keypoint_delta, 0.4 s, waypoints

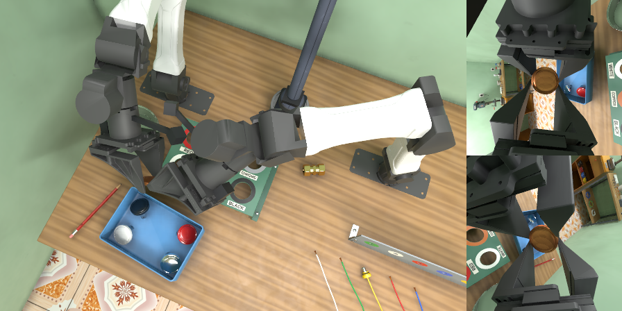R -154 704 169, 3 67 -74, -47 -65 -60, 45. L -133 693 165, -72 56 -41, 42 82 38, 46. Camera 950, 0 95 30, 100 0 0

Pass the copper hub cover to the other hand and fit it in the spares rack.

R498500500508509509493490491 L501501500499496499502503502
